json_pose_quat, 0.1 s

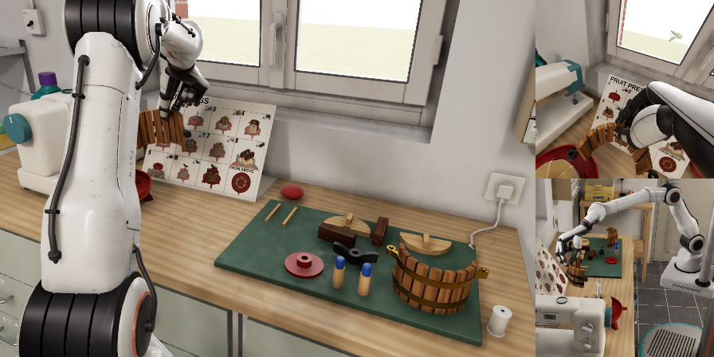R 549 614 263, -16 40 -90, 86 51 7, 4, tips 21 52 177, 34 76 178, 9 78 178, -14 61 79, -31 59 72. Base. Camera -47 -375 582, 65 63 -42, 71 -71 3
{"arm": {"position": [0.549, 0.614, 0.263], "rotation": [0.171, -0.476, -0.852, -0.137], "gripper": 0.004, "thumb": [0.021, 0.052, 0.177], "index": [0.034, 0.076, 0.178], "middle": [0.009, 0.078, 0.178], "ring": [-0.014, 0.061, 0.079], "little": [-0.031, 0.059, 0.072]}, "base": [0.000, 0.000, 0.000]}

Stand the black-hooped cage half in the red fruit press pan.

{"arm": {"position": [0.516, 0.655, 0.259], "rotation": [0.171, -0.475, -0.852, -0.141], "gripper": 0.000, "thumb": [0.027, 0.087, 0.163], "index": [0.030, 0.060, 0.172], "middle": [0.008, 0.063, 0.170], "little": [-0.030, 0.059, 0.072]}}
